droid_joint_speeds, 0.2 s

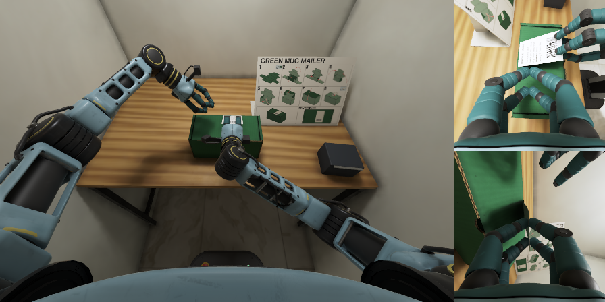R joints 27 12 -58 110 -32 -78 62, 550 -20 960, 94 -3 -34, 34 -2 94, 0, tips 19 -7 130, 19 5 131, -19 6 131, -19 -6 131. L joints 75 23 -65 52 106 -78 23, 619 71 982, 1 -67 -74, -100 -2 0, 0, tips 19 7 130, 19 -6 131, -19 -7 130, -19 6 131. Torso joints 695. Base. Head 0 54. Camera 129 0 1385, 58 0 -81, 0 -100 0

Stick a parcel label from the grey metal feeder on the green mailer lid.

[0.00, -0.10, 0.12, -0.05, 0.30, -0.19, -0.18, 1.00, 0.000, 0.000, 0.000, 0.000, 0.000, 0.000, 0.000, 0.000, 0.000, 0.000, 0.000, 0.000, 0.01, -0.03, 0.00, -0.05, 0.00, -0.01, -0.02, 1.00, 0.000, 0.000, 0.000, 0.000, 0.000, 0.000, 0.000, 0.000, 0.000, 0.000, 0.000, 0.000, 0.000, 0.000, 0.000, 0.00, 0.00, 0.00]
